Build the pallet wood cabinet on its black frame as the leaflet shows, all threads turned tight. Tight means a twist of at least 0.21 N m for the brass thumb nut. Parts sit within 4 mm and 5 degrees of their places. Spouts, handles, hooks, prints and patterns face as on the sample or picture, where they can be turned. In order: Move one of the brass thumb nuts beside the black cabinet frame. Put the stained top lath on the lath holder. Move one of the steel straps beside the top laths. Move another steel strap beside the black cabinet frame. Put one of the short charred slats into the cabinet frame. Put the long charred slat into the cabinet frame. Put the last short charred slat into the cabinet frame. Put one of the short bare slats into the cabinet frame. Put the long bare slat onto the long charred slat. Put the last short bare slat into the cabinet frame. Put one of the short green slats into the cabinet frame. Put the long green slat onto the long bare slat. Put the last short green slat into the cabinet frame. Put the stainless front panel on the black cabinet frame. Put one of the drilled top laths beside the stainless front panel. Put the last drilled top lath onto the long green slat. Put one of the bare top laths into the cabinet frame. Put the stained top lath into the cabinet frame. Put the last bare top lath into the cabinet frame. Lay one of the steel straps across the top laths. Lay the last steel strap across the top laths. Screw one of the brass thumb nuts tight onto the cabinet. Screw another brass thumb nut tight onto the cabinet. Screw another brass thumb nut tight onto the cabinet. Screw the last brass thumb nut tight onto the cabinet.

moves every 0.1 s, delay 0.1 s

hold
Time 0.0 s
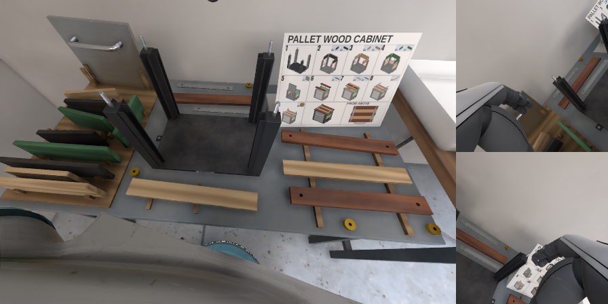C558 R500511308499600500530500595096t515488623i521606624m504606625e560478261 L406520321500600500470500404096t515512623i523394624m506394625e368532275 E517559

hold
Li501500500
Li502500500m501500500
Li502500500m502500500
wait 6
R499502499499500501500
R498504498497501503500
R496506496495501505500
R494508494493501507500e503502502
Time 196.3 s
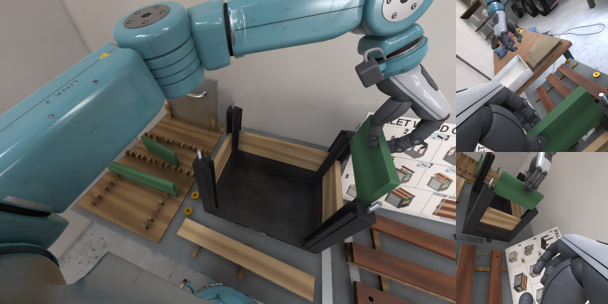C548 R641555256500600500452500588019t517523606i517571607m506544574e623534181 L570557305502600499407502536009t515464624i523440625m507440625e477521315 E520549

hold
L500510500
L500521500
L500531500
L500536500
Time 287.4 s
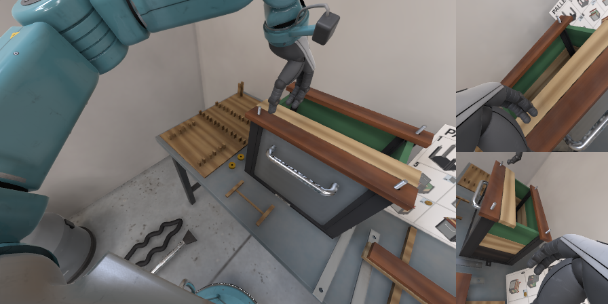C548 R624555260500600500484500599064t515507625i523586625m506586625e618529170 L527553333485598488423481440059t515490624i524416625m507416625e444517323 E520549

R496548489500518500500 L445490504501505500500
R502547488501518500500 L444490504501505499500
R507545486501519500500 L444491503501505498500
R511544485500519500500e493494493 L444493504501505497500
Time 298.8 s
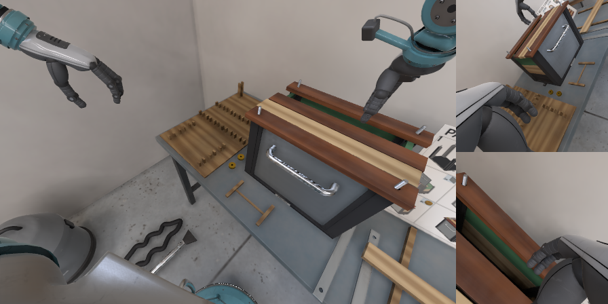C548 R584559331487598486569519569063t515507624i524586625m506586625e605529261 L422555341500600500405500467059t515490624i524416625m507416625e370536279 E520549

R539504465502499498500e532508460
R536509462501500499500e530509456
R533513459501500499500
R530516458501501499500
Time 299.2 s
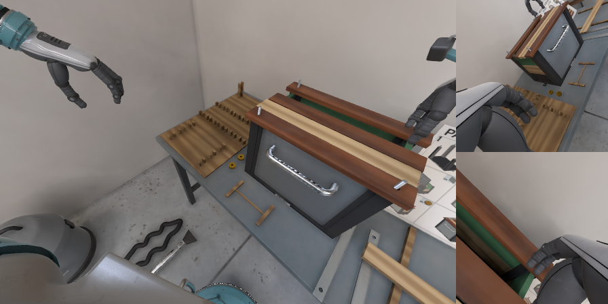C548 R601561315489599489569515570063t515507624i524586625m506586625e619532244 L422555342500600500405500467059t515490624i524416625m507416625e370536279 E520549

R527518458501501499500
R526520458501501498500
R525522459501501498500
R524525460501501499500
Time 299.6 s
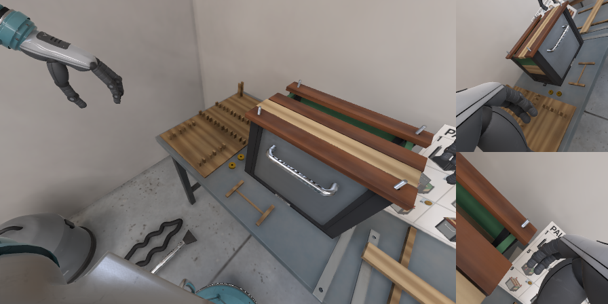C548 R612569297492599491571512570063t515507624i524586625m506586625e627537222 L422555341500600500405500467059t515490624i524416625m507416625e370536279 E520549

R521528461502500499500
R519531461502500499500
R517534462501501498500
R515537464501501498500
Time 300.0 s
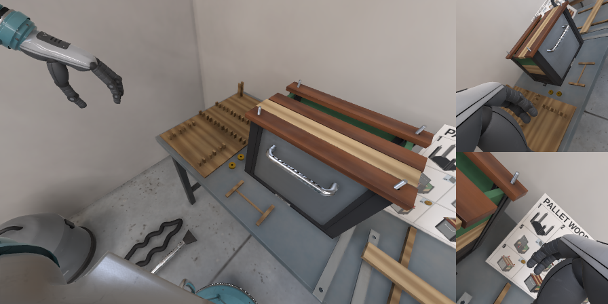C548 R621582280494600494571509570063t515507624i524586625m506586625e628539198 L422555342500600500405500467059t515490624i524416625m507416625e370536279 E520549

R513538465502500499500
R512538464502500499500
R511538464502500498500
R510539464e486493470
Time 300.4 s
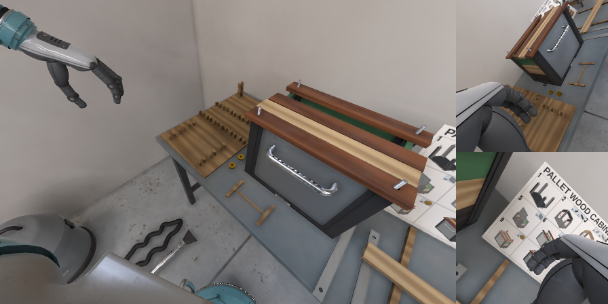C548 R627598264497600496572505570063t515507624i524586625m506586625e623537179 L422555342500600500406500467059t515490624i524416625m507416625e370536279 E520549

R508539464502500499500e486494474
R507538465502500499500e488494479
R505538466501500499500
R504538471501500499500
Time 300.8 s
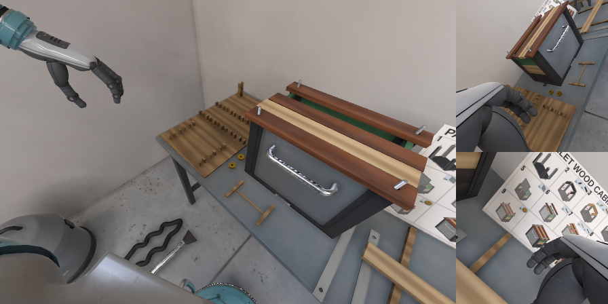C548 R630615249499600499572502570063t515508624i524586625m506586625e617534168 L422555342500600500406500467059t515490624i524416625m507416625e370536279 E520549

R502532481
R501523491
R501513497500500499500
R501505500
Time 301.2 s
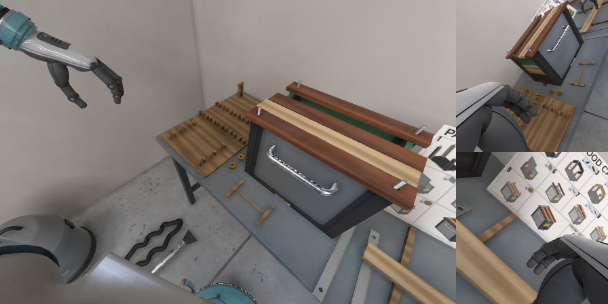C548 R631628242499600500572501570063t515507624i524586625m506586625e616534167 L422555342500600500406500467059t515490624i524416625m507416625e370536279 E520549

hold
hold
R499504500
R498509500
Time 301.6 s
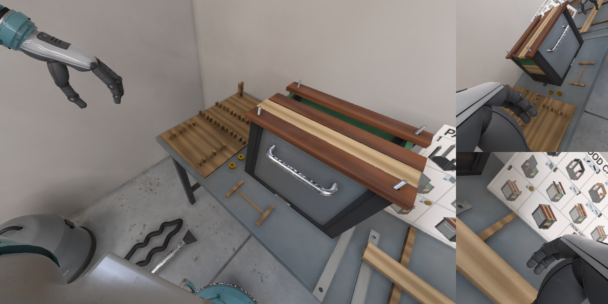C548 R631628242500600500572500570063t515508624i524586625m506586625e617535167 L422555342500600500406500467059t515490624i524416625m507416625e370536279 E520549

R498512500
R499512500
R500510500
R500507500
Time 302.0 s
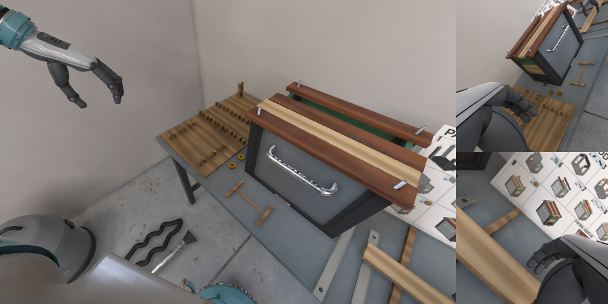C548 R630633242500600500571500570063t515507624i524586625m506586625e618537170 L422555342500600500406500467059t515490624i524416625m507416625e370536279 E520549

R500504500
hold
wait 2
Rt500505500i500495500m500495500
hold
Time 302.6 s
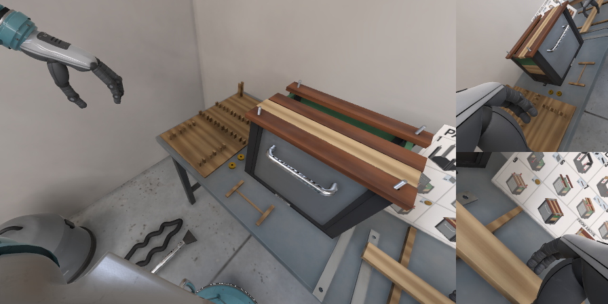C548 R630635242500600500572500570063t515507624i524586625m506586625e619538171 L422555342500600500406500467059t515490624i524416625m507416625e370536279 E520549

Rt500505500i500495500m500495500
Rt500504500i500495500m500495500
Rt500504500i500495500m500495500
Rt500504500i500495500m500495500
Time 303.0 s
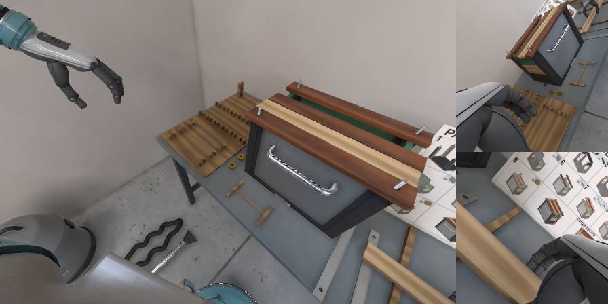C548 R630635242500600500572500570052t515513624i524580625m506580625e619538171 L422555342500600500406500467059t515490624i524416625m507416625e370536279 E520549

Rt500502500i500499500m500499500
Rt501509499i500497500m500497499
Rt501515498i499495499m500495498
Rt501516497i499493499m500493498
R500495500t501517498i499491499m500491499
R500487500
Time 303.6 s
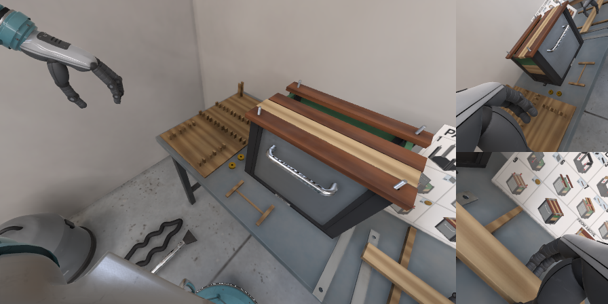C548 R630635242500600500572500570047t515515624i524578625m507578625e619538171 L422555342500600500406500467059t515490624i524416625m507416625e370536279 E520549

R501475502m499491498
R504461506
R506452509e488487484
R507448511
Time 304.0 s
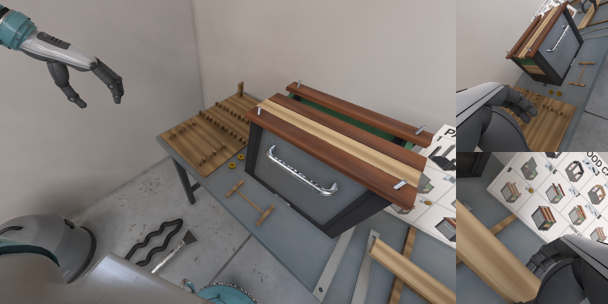C548 R631624243500600500572500570047t515515625i524577625m506577625e616533166 L422555342500600500406500467059t515490624i524416625m507416625e370536279 E520549

R508447513
R509447514
R509447515
R508447516e502501503
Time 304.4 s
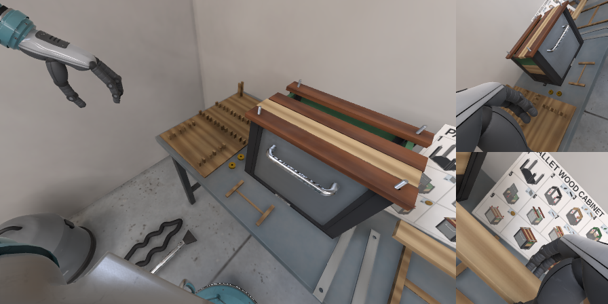C548 R634601248500600500571500570047t515515625i523577625m506577625e612528162 L422555341500600500406500467059t515490624i524416625m507416625e370536279 E520549

R507447517
R506448519
R503450522
R499453525
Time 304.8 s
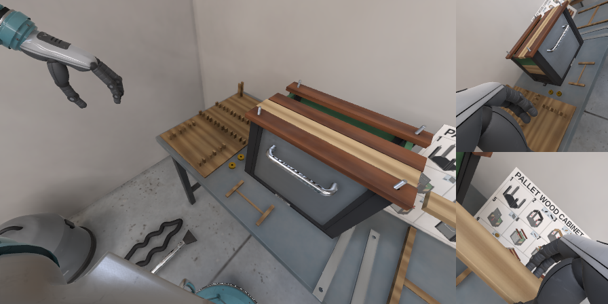C548 R638579255500600500571500570047t515515625i523577625m506577625e615529165 L422555342500600500405500467059t515490624i524416625m507416625e370536279 E520549

R493460530
R486468536
R480477542t500517497m500493498
R476484546
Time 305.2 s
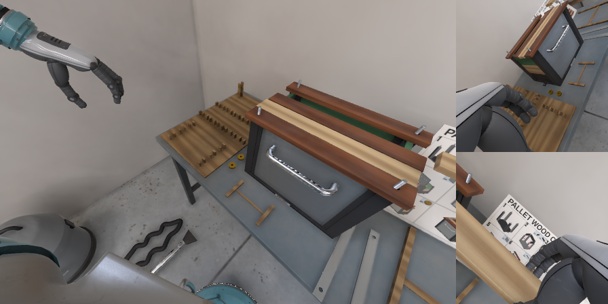C548 R635561268500600500571500570047t515515625i523577625m506577625e623534181 L422555342500600500406500467059t515490624i524416625m507416625e370536279 E520549

R474489548
R472494548e503509565
R470496548
R469497547
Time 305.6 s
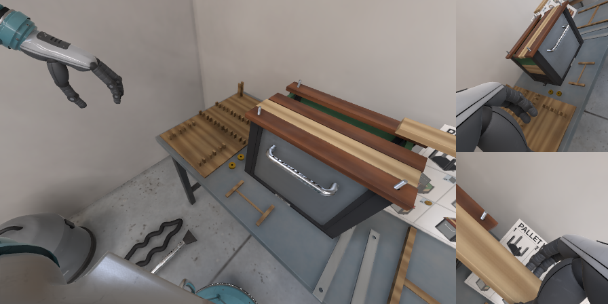C548 R624556288499600500571501570047t515515625i523577625m506577625e628540209 L422555341500600500406500467059t515490624i524416625m507416625e370536279 E520549

R468499546
R466499544e484495551
R465500544e482489545
R465500543e480486541
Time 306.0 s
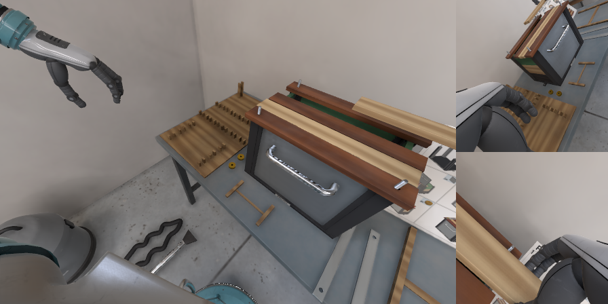C548 R611555308500600499572501570047t515515624i523577625m506577625e623540234 L422555341500600500406500467059t515490624i524416625m507416625e370536279 E520549

R465501543e477486540
R465502542e473490540
R464503542e469494539
R464505542501500500500e466496537
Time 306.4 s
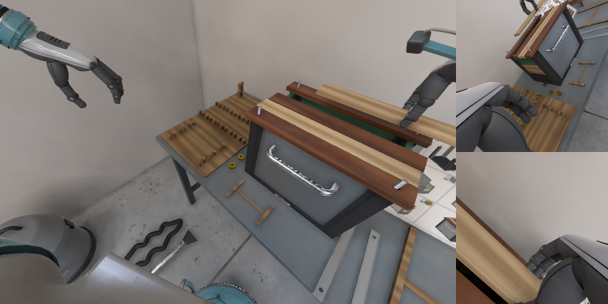C548 R596556327500600499572501570047t515515624i523577625m506577625e613535252 L422555341500600500406500467059t515490624i524416625m507416625e370536279 E520549

R467509538
R472514533
R480517524
R489518512
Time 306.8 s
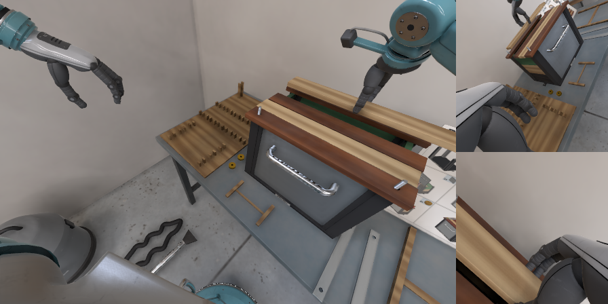C548 R582560344500600499572501570047t515515624i523577625m506577625e599535267 L422555342500600500406500467059t515490624i524416625m507416625e370536279 E520549

R496514504
R499508501
hold
hold
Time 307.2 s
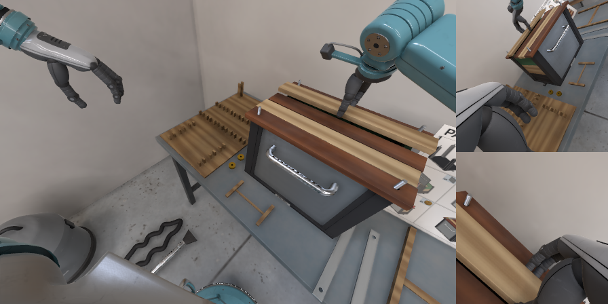C548 R579566348500600500572500570047t515515624i523577625m506577625e596538269 L422555342500600500405500467059t515490624i524416625m507416625e370536279 E520549

hold
R502499500500500502500
R503499500500500503500
R502501500501501502500
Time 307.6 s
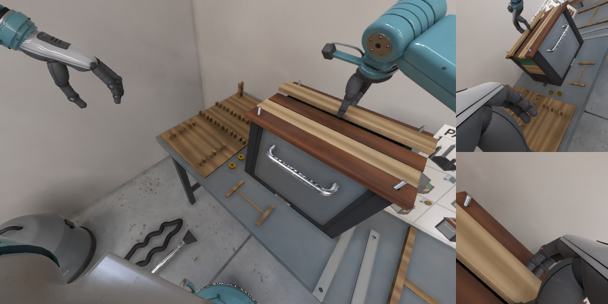C548 R579566348498600500572501570047t515515624i523577625m506577625e597538269 L422555342500600500406500467059t515490624i524416625m507416625e370536279 E520549

R500503500501501501500
R500504500
R500504500
hold
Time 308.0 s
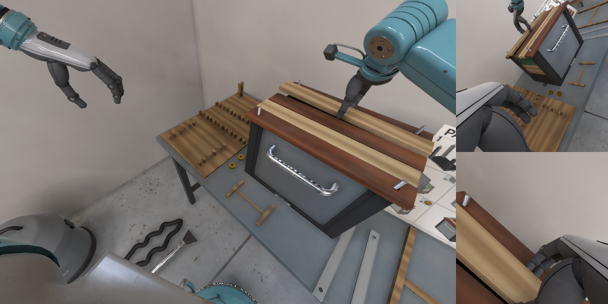C548 R580567348497600501572502569047t514515624i523577625m506577625e598539269 L422555342500600500406500467059t515490624i524416625m507416625e370536279 E520549

hold
R500500500499500499500
R500501500
R500501500499500499500
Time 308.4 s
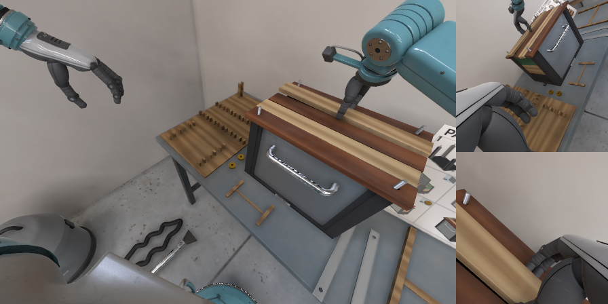C548 R580568348497600500572502569047t514515624i523577625m506577625e597539269 L422555342500600500406500467059t515490624i524416625m507416625e370536279 E520549

R500501500499500499500
hold
R500501500499500500500
hold
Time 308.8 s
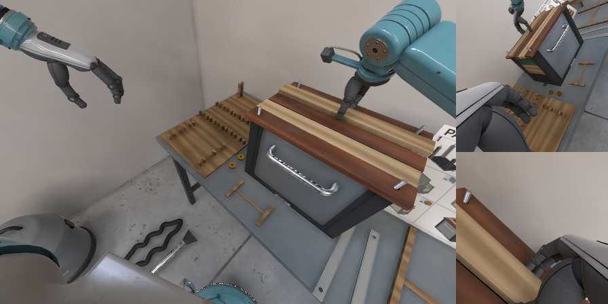C548 R580568348499600499572501569047t514515624i524577625m506577625e597539269 L422555342500600500406500467059t515490624i524416625m507416625e370536279 E520549

hold
R499501501t501508499i500496499m500496499
Rt500501500i500500501m500499500
Rt500499500i500501500m500501500
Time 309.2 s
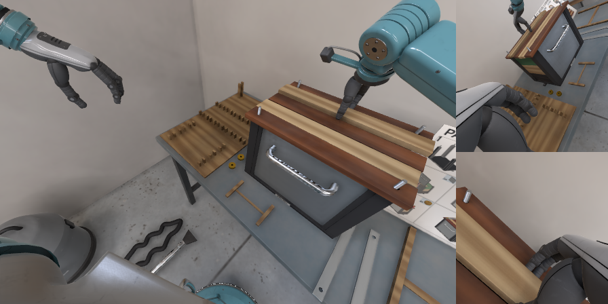C548 R579568348499600499572502569048t514514624i524577625m506577625e596539269 L422555342500600500406500467059t515490624i524416625m507416625e370536279 E520549

R500499500t500499500i500502500m500502500
R500496501t500499500i500503500m500503500
R500492501t500498500i500503500m500503500
R500486500t500496500i500505500m500505500
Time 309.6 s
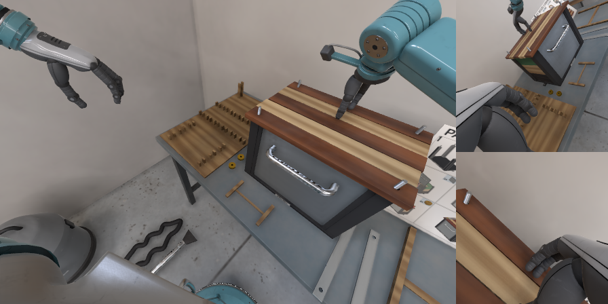C548 R579567348498600499572502569052t514513625i523580626m506580625e596538270 L422555342500600500406500467059t515490624i524416625m507416625e370536279 E520549

R500483499
R500486500t501498500
R500491500
hold
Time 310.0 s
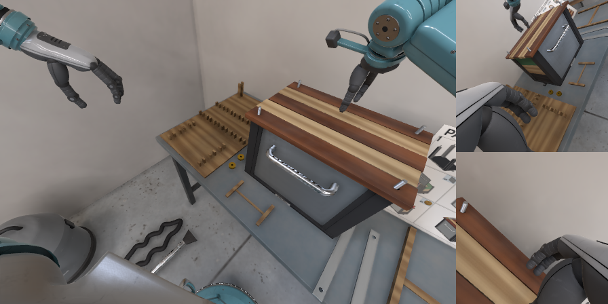C548 R579561348498600499572502569059t515510625i524584626m506584625e595535270 L422555342500600500406500467059t515490624i524416625m507416625e370536279 E520549

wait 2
Rt500499500i500502500m500499500
Rt500495501i498507501m499490497
Rt500487500i495514500m499471481
Rt500482499i494516499m499465463
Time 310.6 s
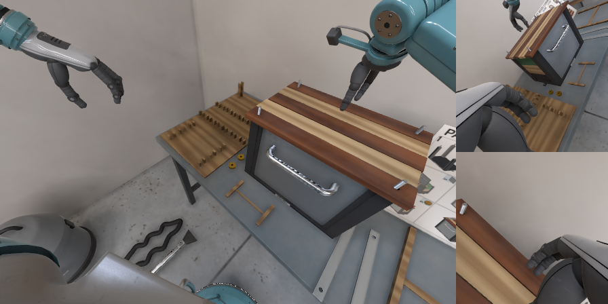C548 R579560348498600499572502569061t515508625i523587626m506581624e595535270 L422555342500600500406500467059t515490624i524416625m507416625e370536279 E520549

Rt500484498i494513498m500474461
Ri498507498m500490473
Ri498502499m501497489
Ri499502499m501498493
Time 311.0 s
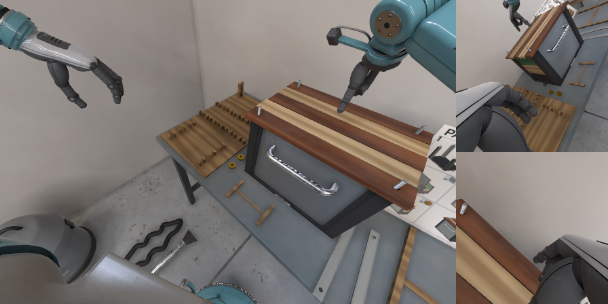C548 R579560348498600499572502569070t515489623i516604625m505545582e595535270 L422555342500600500406500467059t515490624i524416625m507416625e370536279 E520549

Rm501499495
Rm500500497
hold
hold
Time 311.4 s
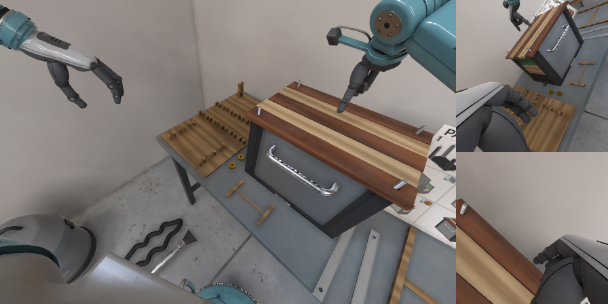C548 R579560348498600499572502569070t515488623i516603625m506544575e595535270 L422555342500600500406500467059t515490624i524416625m507416625e370536279 E520549

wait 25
R500491500t500508502i500496501
R501481499500499500500t500514502i500490501e499487500
R504478493500497500500t500515500i499490500e506486495
R509480485500494500500t500511496i500493498
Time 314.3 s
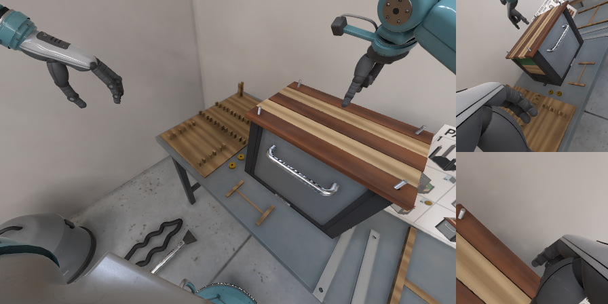C548 R579555348498600499571502570056t515498625i516594627m506544575e595532270 L422555341500600500406500467059t515490624i524416625m507416625e370536279 E520549

R517484472500490499500t500509490i500492490
R523489461499486499500t500511484i500489483
R526497455499483500500t501509486i501490484
R527501453499482500500t501510491i501491491
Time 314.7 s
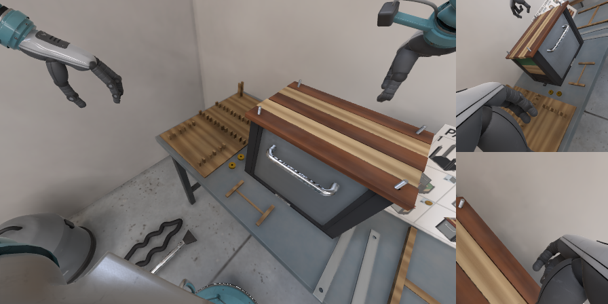C548 R587549334500600499558501581033t516513612i515580613m506544575e606531261 L422555341500600500405500467059t515490624i524416625m507416625e370536279 E520549

R528505453499482499500t500503498i500500502m500500499
R528508453499482499500t499500499i500498500
R527511453499482499500t500503500i500497499e527509442
R525513453499482499500t500501500i501497497
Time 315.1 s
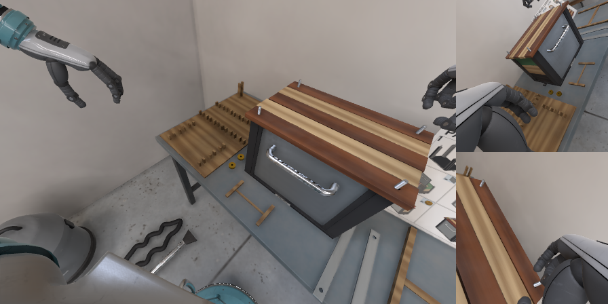C548 R599551314502600499535501594027t516518607i516575609m506544574e621536239 L422555341500600500405500467059t515490624i524416625m507416625e370536279 E520549

R523516454499482499500i500498499m500500501
R521521455499482499500t500500499i500498499
R518526458499482498500t500504499i501495499m500500498
R514532461499482498500t500500499i500499500m501500500
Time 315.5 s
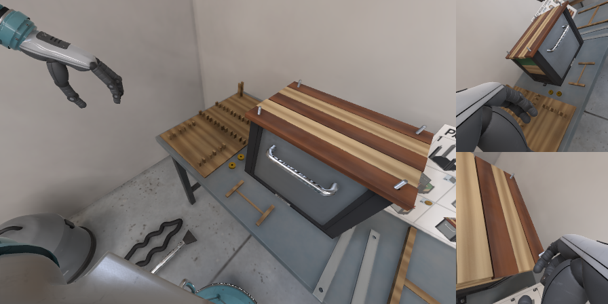C548 R608559294505600499508501600023t516520606i517572607m506544574e628540212 L422555341500600500405500467059t515490624i524416625m507416625e370536279 E520549

R508539465500482498500t500503500i500498500m500500499
R502543469500482497500t501500500i499503501m500500501
R495546473500482497500
R489547476501482498500t500499500
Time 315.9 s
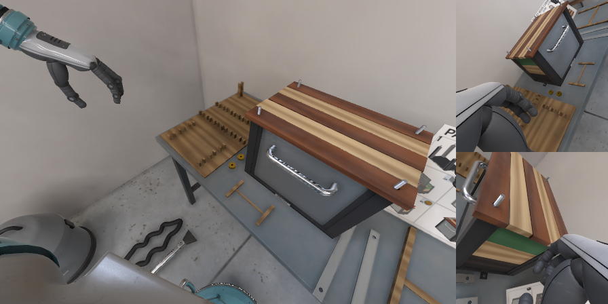C548 R610577280510600501481501598020t517522606i517571607m506544574e626538188 L422555341500600500406500467059t515490624i524416625m507416625e370536279 E520549

R484546479501482498500
R481544481501482498500
R477544484501481498500
R474544486501481498500
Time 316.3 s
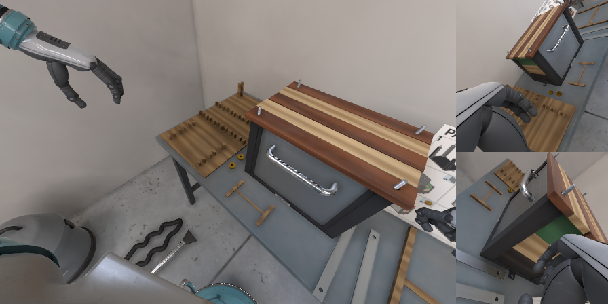C548 R603596271512599505455501589022t517521606i517573608m506544574e623534179 L422555341500600500406500467059t515490624i524416625m507416625e370536279 E520549

R472544489502483498500
R469544492502484499500
R467542498502487499500
R467539505502491498500
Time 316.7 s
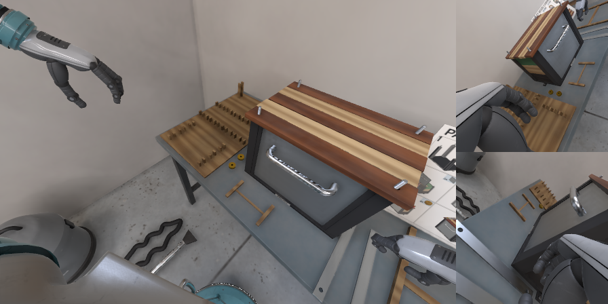C548 R591616267513599511434500575022t516521606i517573608m506544574e624538183 L422555341500600500406500467059t515490624i524416625m507416625e370536279 E520549

R468536512502495498500
R471533515501498499500e502533532
R480528512501499499500
R491522507
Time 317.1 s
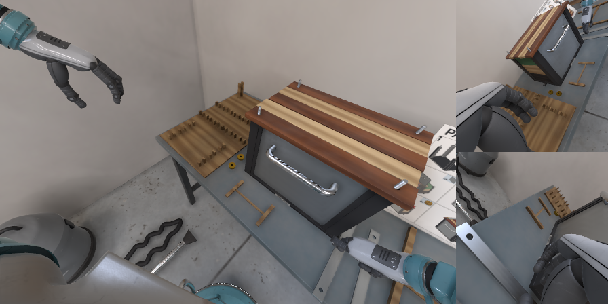C548 R577631272514598514429500571022t516521606i517573608m506544574e626552195 L422555341500600500406500467059t515490624i524416625m507416625e370536279 E520549

R497513501
R500504500
hold
hold
R501505500
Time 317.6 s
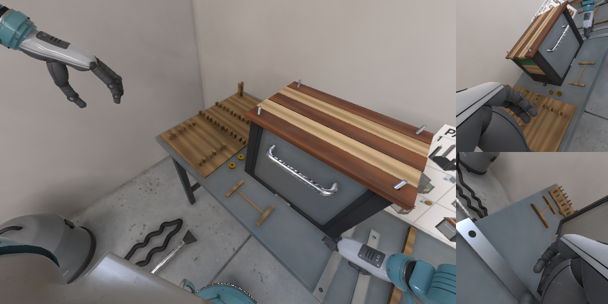C548 R576636273514598515429500570022t516521606i517573608m506544574e626557198 L422555341500600500405500467059t515490624i524416625m507416625e370536279 E520549

R501511500
R500513500
R500512500
R501510500
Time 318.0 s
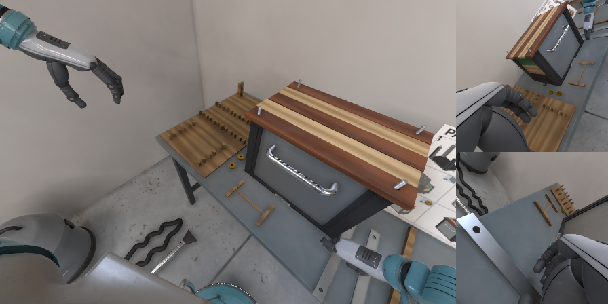C548 R576639273514598515429500570022t516521606i517573608m506544574e625559199 L422555341500600500406500467059t515490624i524416625m507416625e370536279 E520549

R500508500
R500505500
hold
hold
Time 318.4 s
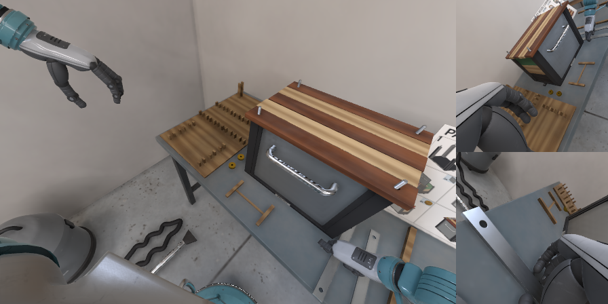C548 R576643273514598515429500570022t516521606i517573607m506544574e625560200 L422555341500600500406500467059t515490624i524416625m507416625e370536279 E520549

Rt500503500i500497500
Rt501505500i501495500
hold
Ri500495500
Ri500495500
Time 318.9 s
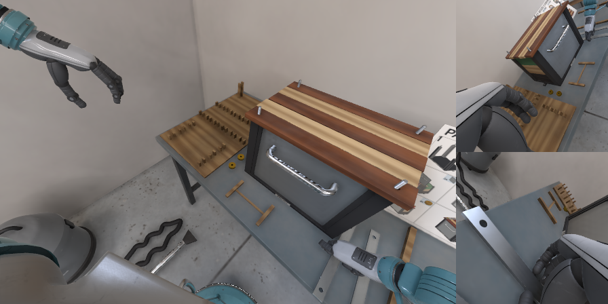C548 R577643273514598515429500570016t517525606i517569607m506544574e625560200 L422555341500600500406500467059t515490624i524416625m507416625e370536279 E520549

Rt500502500
Rt500502500i500501500
Rt500503500
Rt500501500i500500501
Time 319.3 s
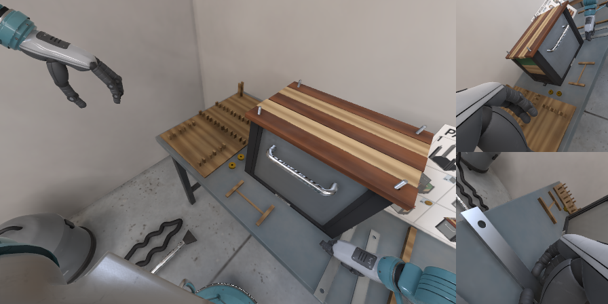C548 R577643273514598515429500570012t517528606i517566607m506544574e625560200 L422555341500600500406500467059t515490624i524416625m507416625e370536279 E520549

Rt500502499i500496499m500500499
Rm500500497
R500501501t500502499i500496499
Rt501503499i501496499m500500497
R500501500t501504499i501495499m500500497
Rt500505498i501494498m500500497
